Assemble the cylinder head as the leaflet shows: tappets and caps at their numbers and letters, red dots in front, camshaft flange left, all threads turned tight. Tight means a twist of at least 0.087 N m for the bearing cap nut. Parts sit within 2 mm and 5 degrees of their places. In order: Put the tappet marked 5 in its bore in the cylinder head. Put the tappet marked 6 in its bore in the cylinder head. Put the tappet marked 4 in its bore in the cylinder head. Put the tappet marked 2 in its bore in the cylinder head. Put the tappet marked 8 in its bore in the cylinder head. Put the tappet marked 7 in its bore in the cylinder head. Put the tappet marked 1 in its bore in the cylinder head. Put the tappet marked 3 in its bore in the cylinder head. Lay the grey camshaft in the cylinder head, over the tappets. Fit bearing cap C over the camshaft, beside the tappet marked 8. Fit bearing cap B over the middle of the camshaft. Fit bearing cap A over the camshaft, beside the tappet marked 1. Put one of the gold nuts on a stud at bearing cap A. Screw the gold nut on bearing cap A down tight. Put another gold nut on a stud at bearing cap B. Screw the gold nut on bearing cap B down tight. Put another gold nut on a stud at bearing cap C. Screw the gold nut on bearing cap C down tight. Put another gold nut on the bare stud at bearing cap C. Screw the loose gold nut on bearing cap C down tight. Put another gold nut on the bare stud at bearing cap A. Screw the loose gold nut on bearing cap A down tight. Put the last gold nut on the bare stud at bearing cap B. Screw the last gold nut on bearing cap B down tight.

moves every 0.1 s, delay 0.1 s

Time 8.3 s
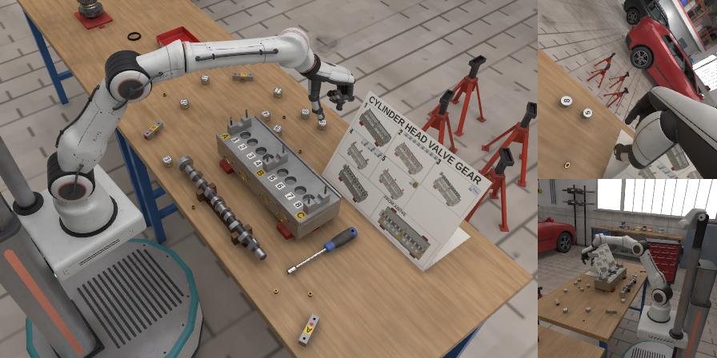C549 R547747532512598484581500559030t521530677i522602678m509562606r486557593l470556585e417685488

R499483506501500501500
R499504511503500502500
R499521515504500503500
R498534520504500504500
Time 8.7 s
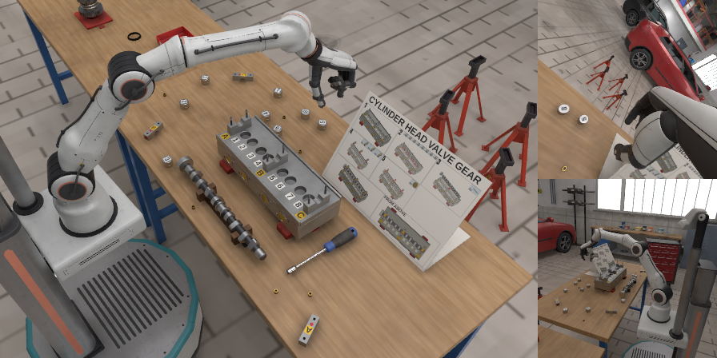C549 R547739535511598486581500559030t521530677i522602678m509562606r486557593l470556585e418686489

R498539523505500503500
R498542524506500503500
R498543525506500503500
R498541523506501503500
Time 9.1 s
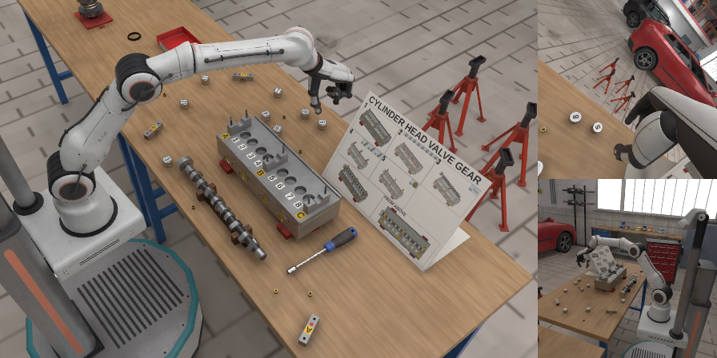C549 R546756546505600492581501559030t521530677i522602678m509562606r486557593l470556585e422690492

R498539520505500503500
R499530513504500502500
R499520507
R499510502
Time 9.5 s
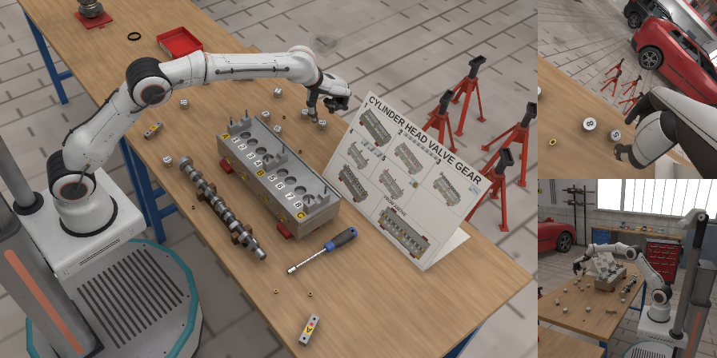C549 R546773555499600499581501559030t521530677i522602678m509562606r486557593l470556585e426695495

hold
hold
hold
R499505500t500504500i500498500
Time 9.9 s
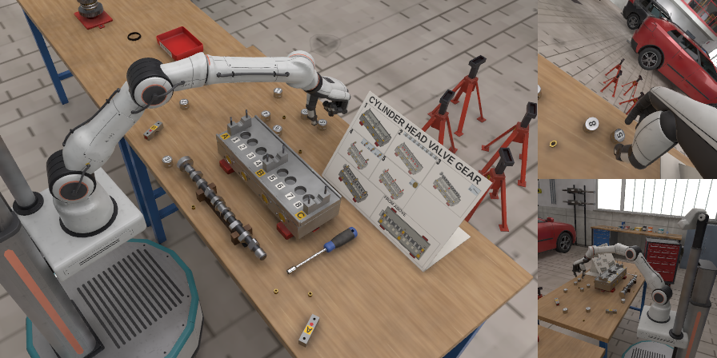C549 R546776555500600500581500559030t521530677i522602678m509562606r486557593l470556585e426695495

R499511501501500500500t500509500i500492500
R499515501t500513500i500489500
R500513500i500489500
Rt500507498i500493498m500500498r500500499l500500499
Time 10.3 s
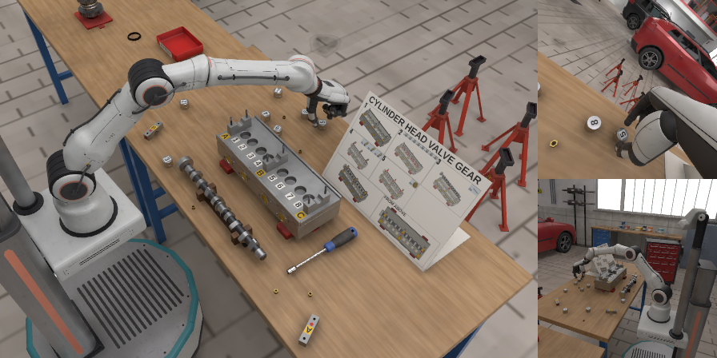C549 R546780556500600500581500559019t521538677i522596678m509562606r486557593l470556585e427696496

R499501500t501518494i502482494m500499495r500500496l500500496
Rt503529490i504472490l501500496
Rt504532489i505470489m500500495r500500496l501501496
R499497499t504533488i505469488m500500495r500500496l501501496
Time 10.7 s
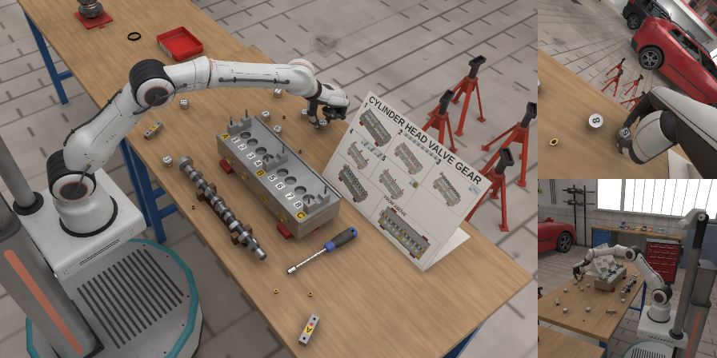C549 R546783556500600500581500559011t521544675i522590677m509561602r486557590l470556582e427696496

R499490498t504534488i505468488r500501496
R497481494i505469488m500500496r500501496l501501497
R492472484t504532489m500500496r500501496l500501497
R487467474t503530490i505471490m500500496r500501496l500501497
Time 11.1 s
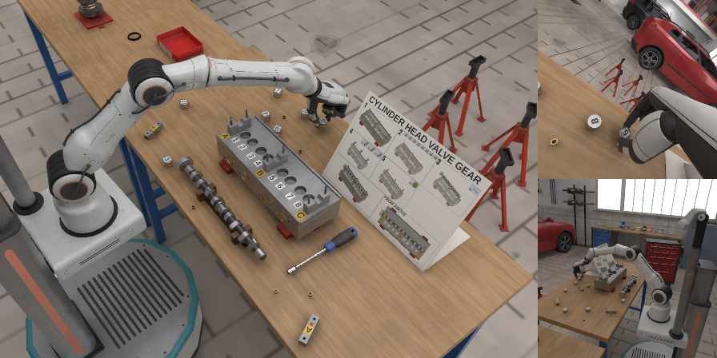C549 R545779555500600500581500559010t521544676i522590677m509562597r486558586l470557578e426695495

R483467466t503528491i504473491m500500496r499501496l500501497
R481470462t503527491i504474491m500501496l500501497
R479470459t503524492i504475492r499502498
R479469460t503522493i503477493m500502498r500502498l500501498
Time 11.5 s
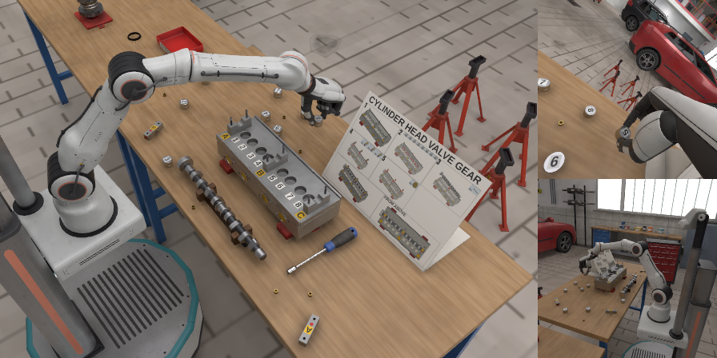C549 R539766541501600501581499558010t521545676i522591677m509562592r486559581l469559574e417684487

R479470460t503521493i503478493m500502498
R480470459i502479493m500501499r500501499
R480470459t503520494
R480470459t502519494
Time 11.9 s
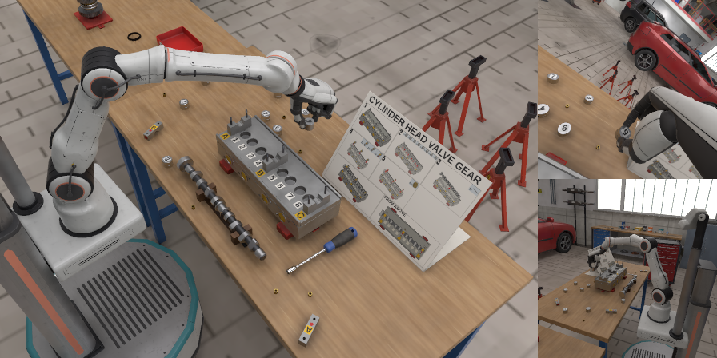C549 R530753524501600501581498558012t521545676i522591678m509564589r486561579l469560572e405676480

R480471461
R479472460
R478475457
R477482455t502521493
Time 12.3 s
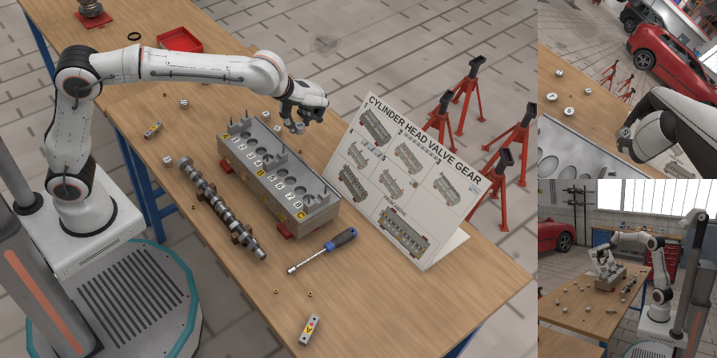C549 R521740506501600501581498558012t522544676i521591677m509564589r486561579l469560572e394671474

R478499457
R480515460
R486531473t502522493i504477493
R492539485
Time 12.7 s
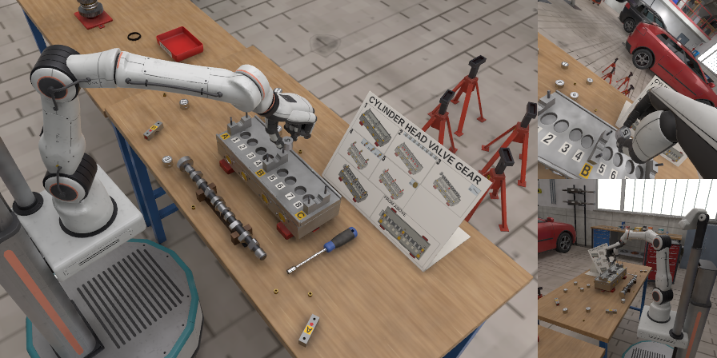C549 R512739488501600501581498559012t521544676i521591677m509564589r486561579l469560572e385669471

R496535494t502523493i504477492
R498524498
R499511500
hold
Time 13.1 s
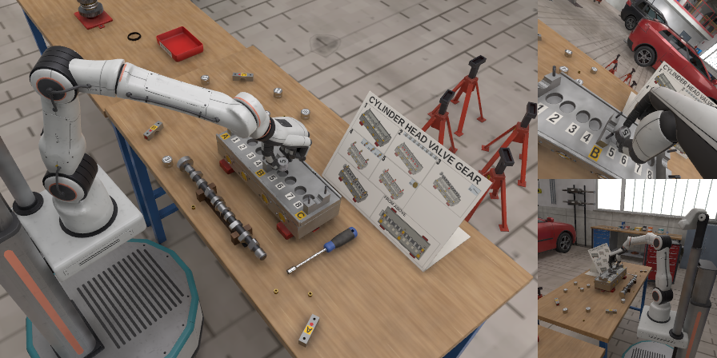C549 R510754483500600501581500559012t521544676i522591677m509564589r486561579l469560572e386669470

hold
hold
R499504500
R500510499
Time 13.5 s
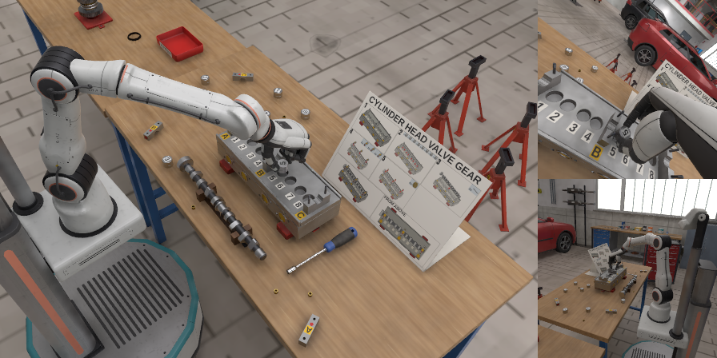C549 R510755484500600500581500559012t521544676i522590677m509564589r486561579l469560572e386669470

R500512499
R499509500
R499504500
hold
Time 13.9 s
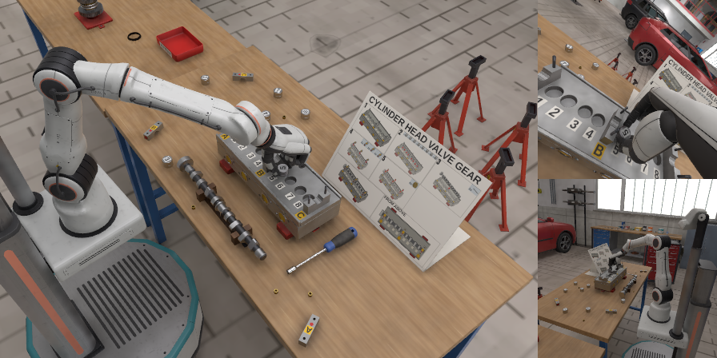C549 R510760483500600500581500559012t521544676i522590677m509564589r486561579l469560572e387669470

R499499500
hold
Rt502518495i503483495
Rt501506499i501494499
Rt500499500i500501500
Rt500499500
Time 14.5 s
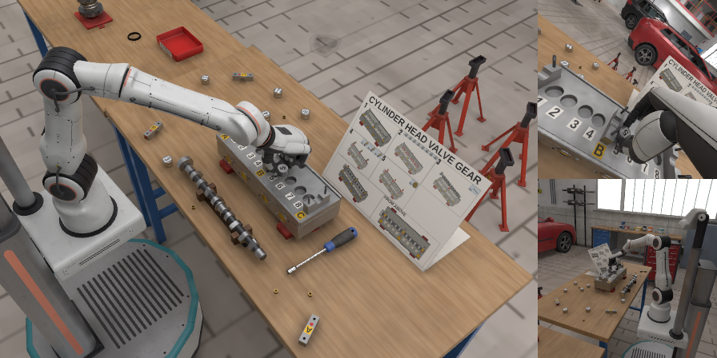C549 R510760483500600500581500559012t521544676i523591678m509564589r486561579l469560572e387669470

Rt500499500i500502500
Rt500499500
Rt500498500m500500501r500500501l500500501
R499500500t500497500i499501500m500498507r500497504l500499502
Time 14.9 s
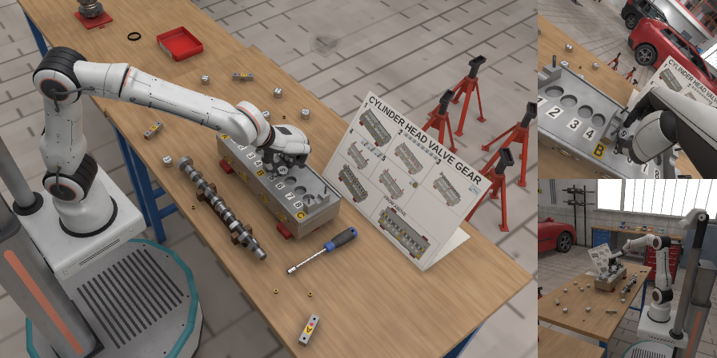C549 R510760483500600500581500559015t521542676i522593678m509564589r486561579l469560572e387669470

R499498500t500496500i499502500m500497510r500497509l501497507
R499490500t500491500i499508500m500499509r500499506l501498505
R500479501m500501506r500499504l501498507
R501466503500501500500m499502505r500500503l501499506
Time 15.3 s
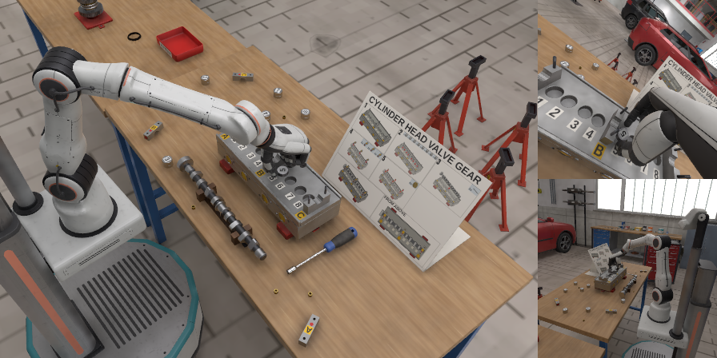C549 R510758483500600500581500559020t521537676i521596678m509561598r486558587l469557578e387669470

R503457508500503500500i500502500m499500503
R508459521500507500500m500500503r500500503
R513471535500510500500m500500503r500500503l501499502
R514488546499513500500r500500503
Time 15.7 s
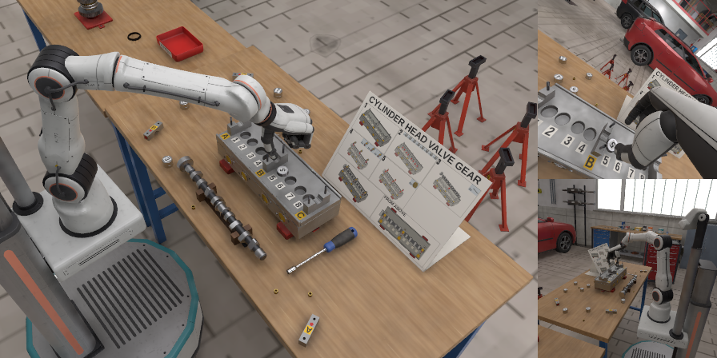C549 R512742488500600501584499554029t521531676i522602678m509562603r486558590l470556583e384668471

R511502550499515500500m500500502r500500503l500500501
R507513550500515499500
R503519548500514499500
R498524548500514499500
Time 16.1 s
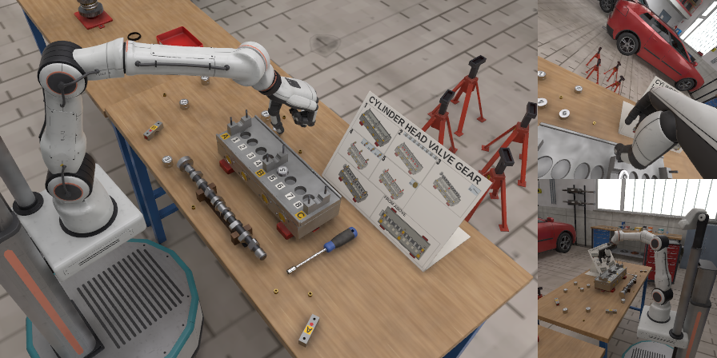C549 R518741509499600500594501534030t521531676i522602678m509562605r486557593l470556585e387669476

R494524546500513498500
R490523546500513498500
R487524546500514499500
R483525544500514500500
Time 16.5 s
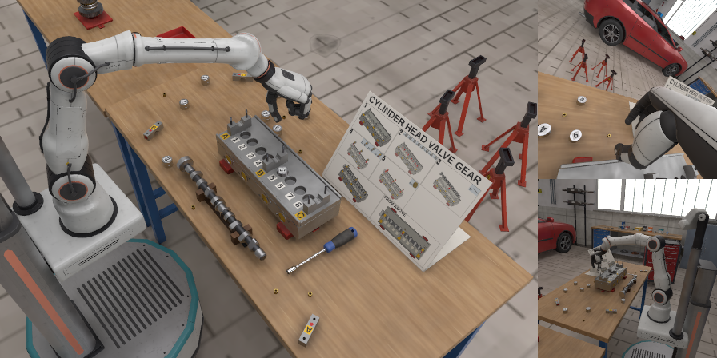C549 R516751529500600500599500513030t521531676i522602678m509562605r486557594l469556585e389670482

R481528541500513500500
R485535530500509499500
R490541518501505500500
R494536508501502500500
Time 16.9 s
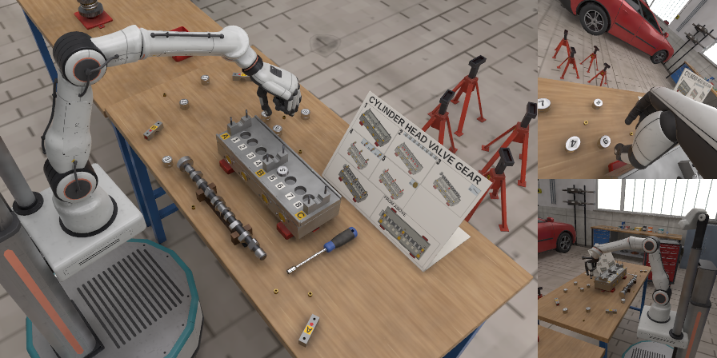C549 R509764546500600499600500495030t521531676i522602678m509562605r486557594l469556585e392672489

R497525502
R499511500
R499503499
hold
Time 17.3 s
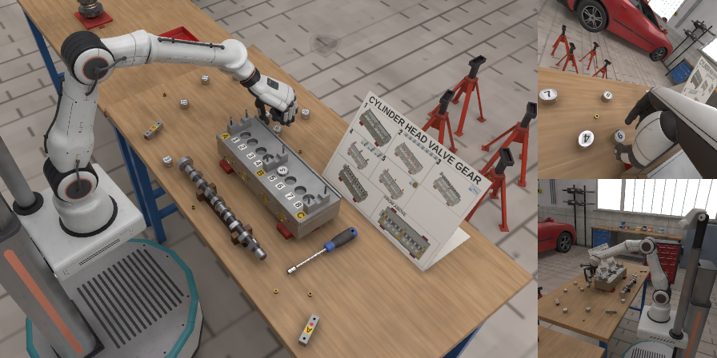C549 R508776549500600500600500493030t521531676i522602678m509562605r486557594l469556585e395674492

hold
R500506499t501502500i500498500
R500513499t501507500i500492500
R499515498t500511500i500489500
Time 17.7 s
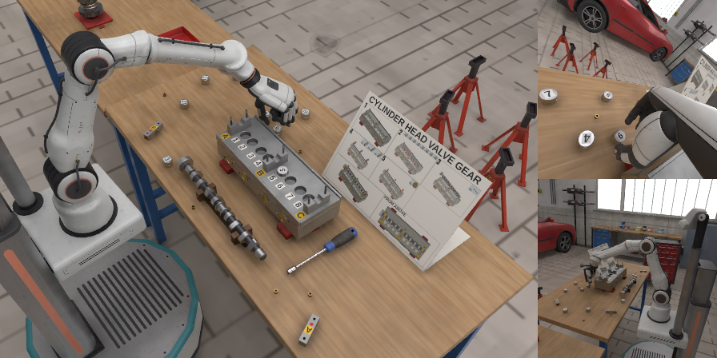C549 R508777549500600500600500493029t521531676i522602678m509562605r486557594l469556585e395674492

R499513498t500510500i500489500
R499507499t500502500i500496499l501500499
R499502499500501500500t501513497i502486496m500500497r500500497l501500497
Rt503526492i504474491m500499495r500500496l501500496
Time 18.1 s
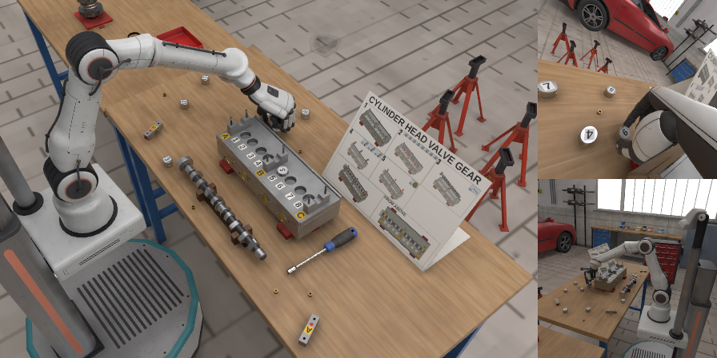C549 R508783549500600500600500493015t521541676i522592678m509562605r486557594l470556585e397675493

Rt503535488i505467488r500500496
R500497500i505469488m500500495r500500496l501501496
R500489499t504534488i506468488m500500495r500500496
R500478498t503532489i505470489r500500496l501501497
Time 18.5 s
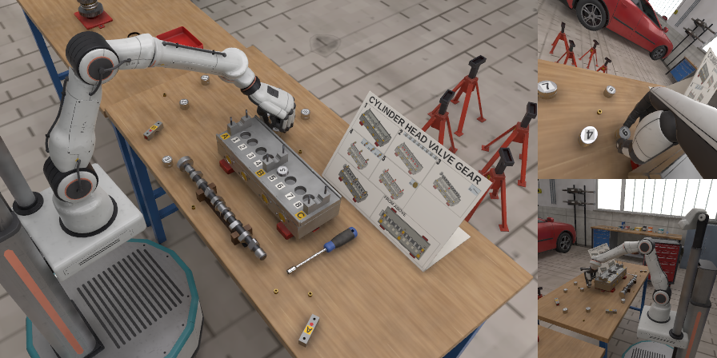C549 R508783549500600500600500492011t521543676i522589677m509561600r486557589l470556581e397675493

R501464496500499500500t503530490i504472490m500500496r500501496l500501497
R504455491500497500500t503528491i503473491m500500496r499501496l500501497
R511455479500494500500t503525492i504475492m500500496r499501496l500501497
R517462467500491501500t503523493i504477493m500500496r499501496l500501497
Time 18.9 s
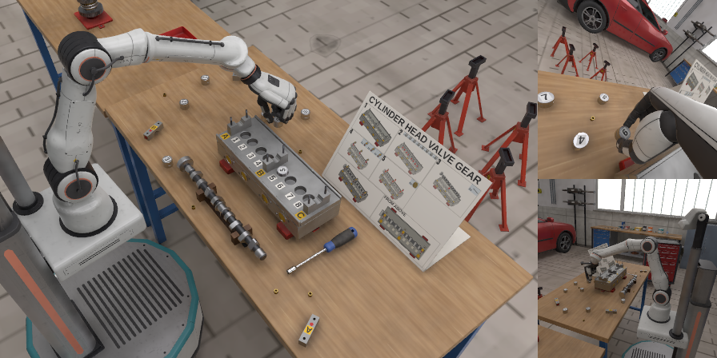C549 R509769547501600500600499494011t521543676i522590677m509562595r486558584l470558576e393673490

R519468458501488501500t503521494i504479493m500501497l500501497
R518471455501487500500t502519495i503482494m500501497r500502498l500501498
R515471452500487499500t502517495i502483494m500502498
R512472453500488500500t502516495i502484495r500502499
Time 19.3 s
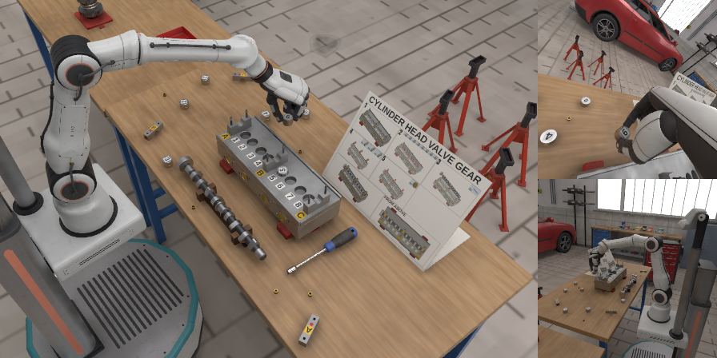C549 R517755530500600500599500511012t521543676i522590678m510563590r486559580l469559573e391671482

R509472452500488500500r499502499
R505473451500487500500t502519495i503482495
R501478450500487500500t502522494i503480494
R498485448500487500500t502523493i503478493
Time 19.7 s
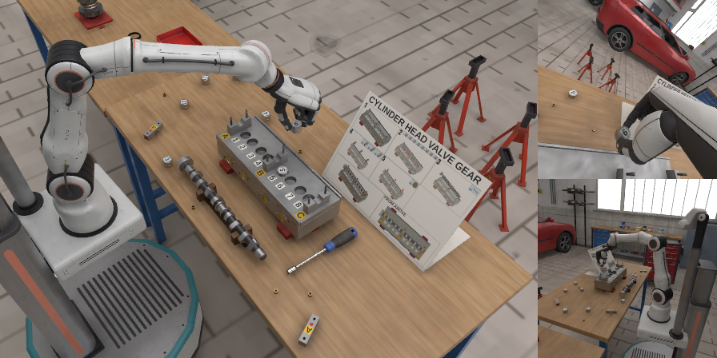C549 R521743509500600500595500531013t521542676i522590678m510564589r485561579l469559572e389670476

R495500448500486500500
R492514451500487500500t502520494i503479493
R490526455500488501500
R489530462500490501500t502519495i503481494
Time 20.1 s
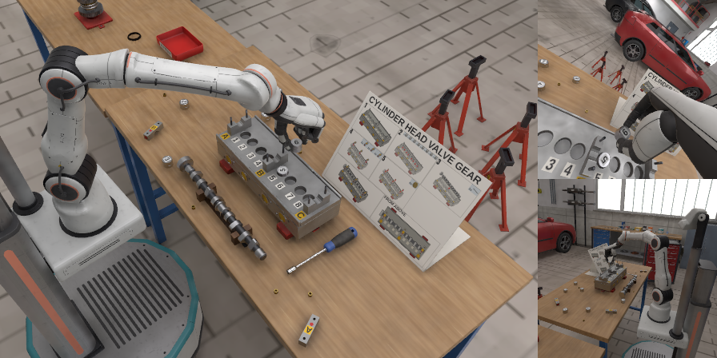C549 R519742487501600501587499549012t521543676i522590678m510564589r485561579l469559572e390670471

R492528476499494501500
R495521488
R498511497499499500500
R499503500t502518494i503482494
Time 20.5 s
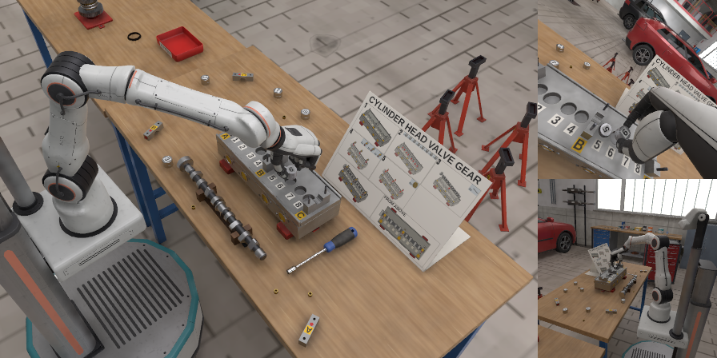C549 R516754475500600501582500558013t521543676i522590678m510564589r485561579l469559572e392671468

Rt502518495
hold
Rt502520494i503481494
Rt502521494i503480494
R499501500i503479494
R499507500
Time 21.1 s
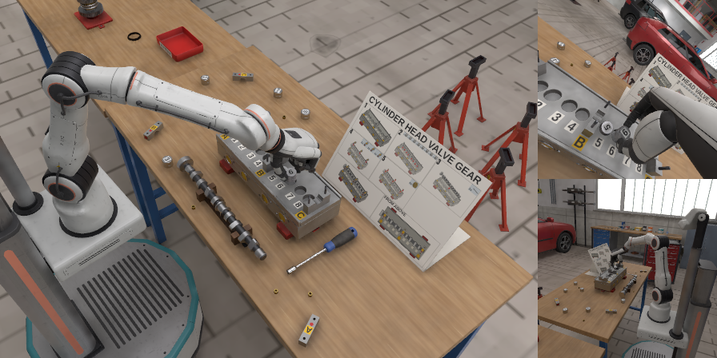C549 R516755475500600500581500558013t521543676i522590677m510564589r485561579l469559572e392671468

R499511500
R499510500t502519494i503481494
R499506500t502518495i503482494
Rt502517495i503483495
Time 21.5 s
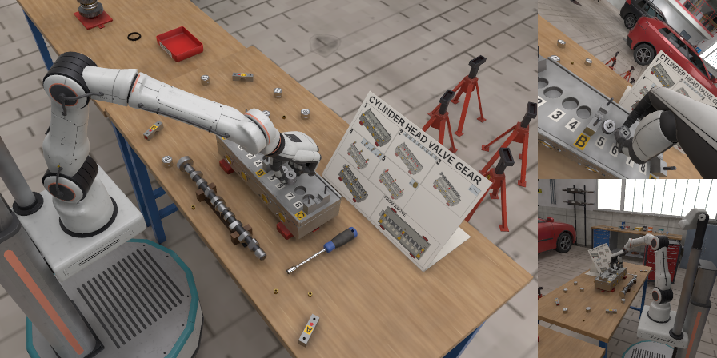C549 R516758476500600500581500558012t522543676i522590678m510564589r485561579l469559572e393671468

Rt502516496
Rt502517495
hold
R499499500t500509498i501491498
Rt500501500i499500500
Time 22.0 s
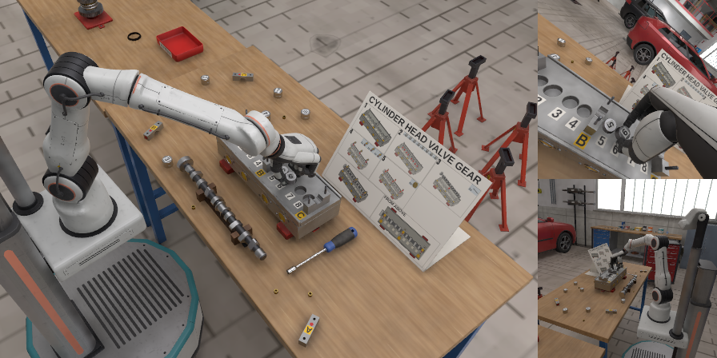C549 R516760475500600500581500558013t522543676i522590678m510564589r485561579l469559572e393671467

Rt500499500i500501500
Rt500498500i500501500
Rt500498500i500502500
hold
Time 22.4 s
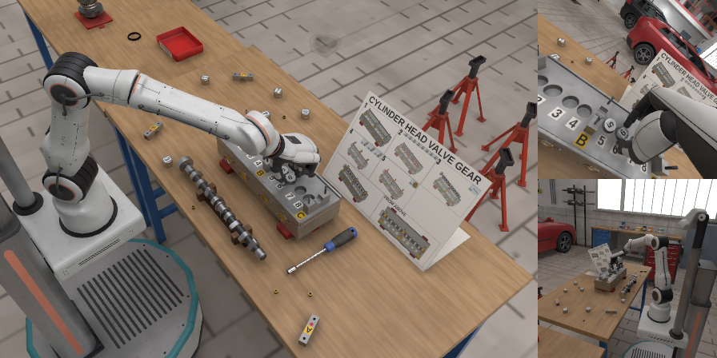C549 R516760475500600500581500558016t522541676i522592678m510564589r485561579l469559572e393671467

Ri500502500
hold
R499495501t500495500i500505500m500499502r500499502l500499502
R499487501t500491500i500508500m500499508l500500504
R498476506m500497511r501497508l500499505
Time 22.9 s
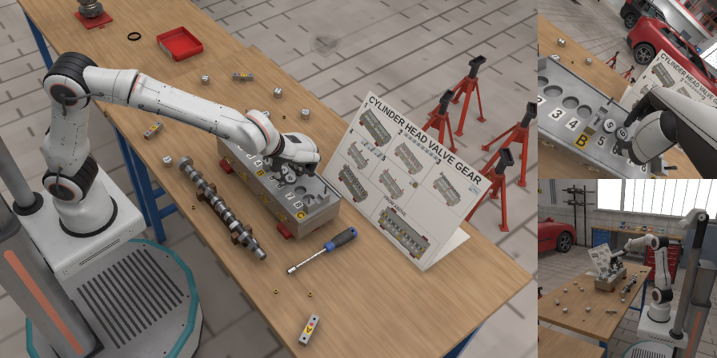C549 R516758475500600500581500558021t522538676i522596678m510563590r485560581l468559573e393671467

R496467515499500500500m499498511r501498506l501497508
R494463525498500499500m499500508r500499504
R493464534498500499500m499500503r500498505l501499503
R491473541498500499500m500501503l501500502
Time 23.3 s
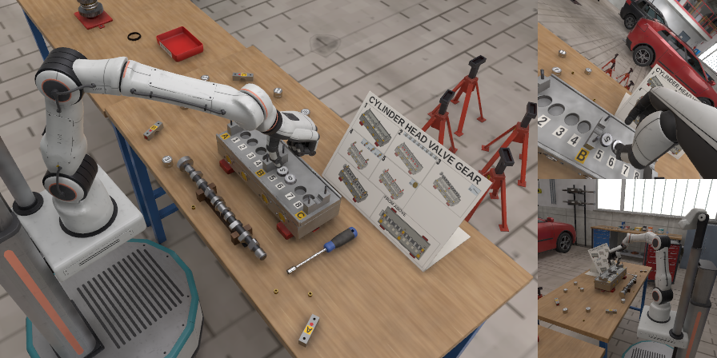C549 R515744483501600499581500558029t521531676i522602678m509561603r486558587l469556581e388669469

R490485546498500498500r500498504l501500502
R490495549498500498500r500500503
R489504550497499498500m500500501l500500502
R489510549498499498500r500501502
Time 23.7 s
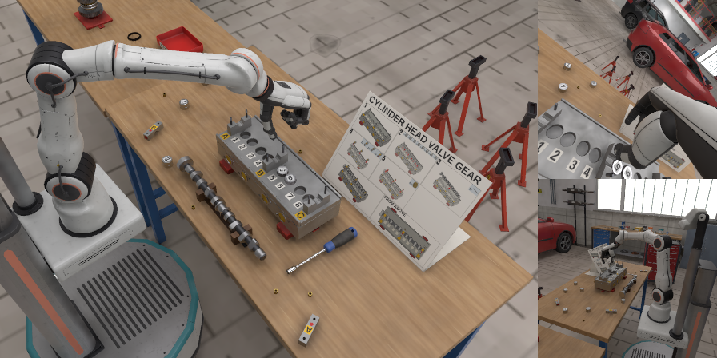C549 R511739504503600495581500558030t521531676i522602678m509562605r486556592l470556583e382668473

R489512549498500498500
R490513549498500498500l501499500
R490512548498500497500
R489513549498499497500
